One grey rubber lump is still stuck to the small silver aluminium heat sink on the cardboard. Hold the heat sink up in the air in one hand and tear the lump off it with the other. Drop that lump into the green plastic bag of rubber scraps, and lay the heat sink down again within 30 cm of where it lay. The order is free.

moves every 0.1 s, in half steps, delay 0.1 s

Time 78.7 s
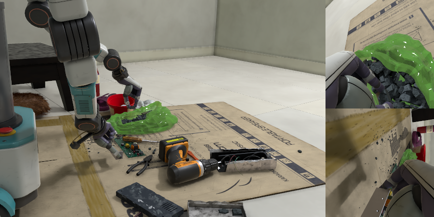C517 R457628522560577521456510590036t515506623i514582623m507532570r492529564l483531556e447523442 L466611607495600495424493435003t515471622i516438622m507467570r492471564l483469556e391513564

R498516501e487494534 L503538501
R499514498e487492534 L501530502
R500508500e493494523 L501516502
R501502502
hold
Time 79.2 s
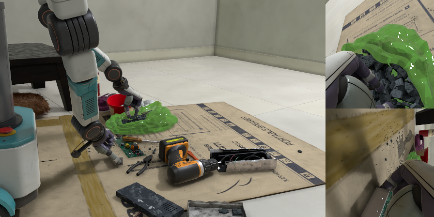C517 R456632522560576523455509589036t515506623i514582623m507532570r492529564l483531556e444521451 L466621607495600495424493435003t515471622i516438622m507467570r492471564l483469556e402514563

L500500500
hold
Lt503485495
hold
Rt499508499i501490500r500500499 Lt502491498i501507499r500500499
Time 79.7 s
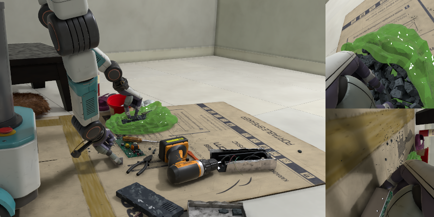C517 R457632522560576523455509589036t515506623i514582623m507532570r492529564l483531556e444521451 L466621607495600495424493435003t516471622i516438622m507467570r492471564l483469556e402514562

Rt500501500i500499500r500500499 Lt499499500i500501500r500500499
Rt500499500i500501500r499500500 Lt499500500i500499500r499500500
Rr499500500 Lt499500499r499500500
Rt500499500i500500501r500500499 Lt500500499i500499500r500500499
Rt500499500i500501500r500500499 Lt500501499i500499500r500500499
